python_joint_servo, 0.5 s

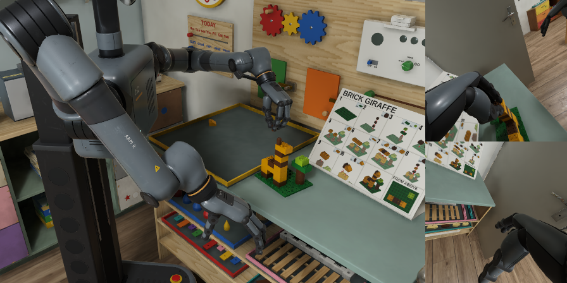R joints 1 147 -42 144 -17 -12 145, 395 -315 871, 0 0 -100, 100 0 0, 96, tips 17 -13 122, 29 106 123, 6 107 125, -18 107 121. L joints 21 73 -18 134 78 -60 17, 492 160 926, -3 -16 -99, -76 65 -8, 6, tips 17 -34 123, 24 -55 125, 6 -57 124, -14 -43 57. Torso joints 565. Base. Camera 438 -987 1464, -11 88 -47, 99 12 -1
right.servo_j([0.019, 2.557, -0.734, 2.508, -0.294, -0.206, 2.533])
right.gripper.move(0.096)
right.move_thumb(0.017, -0.013, 0.122)
right.move_index(0.029, 0.106, 0.123)
right.move_middle(0.006, 0.107, 0.125)
right.move_ring(-0.018, 0.107, 0.121)
left.servo_j([0.358, 1.272, -0.309, 2.342, 1.353, -1.051, 0.298])
left.gripper.move(0.006)
left.move_thumb(0.017, -0.034, 0.123)
left.move_index(0.024, -0.055, 0.125)
left.move_middle(0.006, -0.057, 0.124)
left.move_ring(-0.014, -0.043, 0.057)
torso.move(0.565)
base.move(0.000, 0.000, 0.000)

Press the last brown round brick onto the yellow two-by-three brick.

right.servo_j([0.020, 2.557, -0.735, 2.508, -0.295, -0.205, 2.533])
left.servo_j([0.385, 1.204, -0.416, 2.267, 1.127, -1.029, 0.511])
left.gripper.move(0.000)
left.move_thumb(0.021, -0.055, 0.115)
left.move_index(0.023, -0.043, 0.119)
left.move_middle(0.006, -0.047, 0.119)
left.move_ring(-0.013, -0.043, 0.057)
